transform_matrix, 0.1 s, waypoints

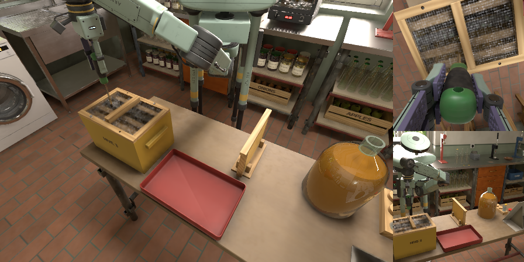R 517 -384 387, 1 -4 -100, 66 75 -2, 31. Base. Camera 1078 -5 686, -70 -9 -71, -12 99 -1
matrix: -0.754 0.657 0.014 0.517 0.656 0.754 -0.037 -0.384 -0.034 -0.019 -0.999 0.387; gripper: 0.031
base: 0.000 0.000 0.000

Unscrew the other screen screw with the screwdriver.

matrix: -0.559 0.829 0.011 0.513 0.828 0.559 -0.034 -0.375 -0.034 -0.010 -0.999 0.387; gripper: 0.015
base: 0.000 0.000 0.001
